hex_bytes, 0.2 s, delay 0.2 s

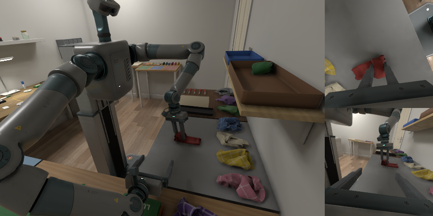R -53 523 500, 27 24 93, 96 1 -28, 125. L 77 596 755, 16 98 -11, -80 19 57, 33. Camera 1377, -2 46 89, 100 5 0

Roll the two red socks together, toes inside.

8008008008008008000527FE8267F48737ED806D4C
